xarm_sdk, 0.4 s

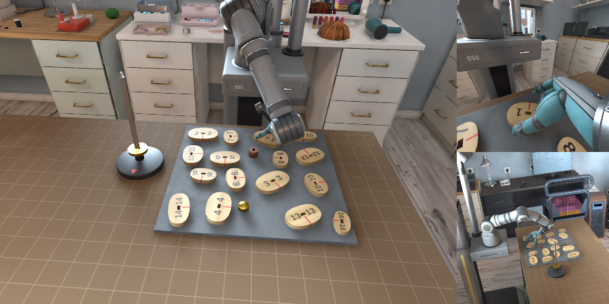R 357 54 47, -50 -49 -72, -70 72 0, 48, tips 13 -2 105, 13 80 105, 5 36 62. Base. Camera 1108 -30 549, -79 -4 -62, -6 100 1
arm.set_servo_cartesian([356.8, 53.8, 46.8, -179.8, -44.1, -135.9])
arm.set_gripper_position(503)
arm.move_thumb(12.7, -1.9, 104.7)
arm.move_index(13.0, 80.2, 105.5)
arm.move_middle(5.0, 36.5, 62.1)
base.move(0.0, 0.0, 0.0)

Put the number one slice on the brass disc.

arm.set_servo_cartesian([357.6, 54.8, 44.9, -179.7, -44.0, -137.2])
arm.move_thumb(12.6, -1.8, 104.7)
arm.move_index(13.0, 80.3, 105.5)
arm.move_middle(5.0, 36.5, 62.2)
